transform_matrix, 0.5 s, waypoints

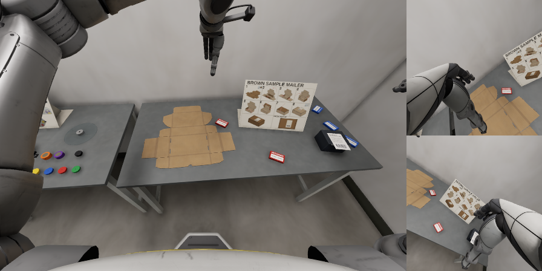R 413 -531 510, 0 0 -100, 100 0 0, 104, tips 9 -10 133, 25 112 135, 7 113 135, -11 113 131. L 673 -41 484, 0 0 -100, -100 0 0, 104, tips 9 10 133, 25 -112 135, 6 -113 135, -11 -113 131. Base. Head 0 50. Camera 131 -1 722, 64 0 -77, 0 -100 0
right matrix: -0.001 1.000 -0.002 0.413 1.000 0.001 0.002 -0.531 0.002 -0.002 -1.000 0.510; gripper: 0.104; thumb: 0.009 -0.010 0.133; index: 0.025 0.112 0.135; middle: 0.007 0.113 0.135; ring: -0.011 0.113 0.131
left matrix: 0.000 -1.000 -0.001 0.673 -1.000 0.000 0.000 -0.041 0.000 0.001 -1.000 0.484; gripper: 0.104; thumb: 0.009 0.010 0.133; index: 0.025 -0.112 0.135; middle: 0.006 -0.113 0.135; ring: -0.011 -0.113 0.131
base: 0.000 0.000 0.000
head: 0.000 0.872

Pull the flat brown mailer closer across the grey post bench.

right matrix: -0.001 1.000 -0.002 0.414 1.000 0.001 0.001 -0.530 0.001 -0.002 -1.000 0.510
left matrix: 0.000 -1.000 -0.001 0.673 -1.000 0.000 0.000 -0.040 0.000 0.001 -1.000 0.484
base: -0.051 0.064 0.068
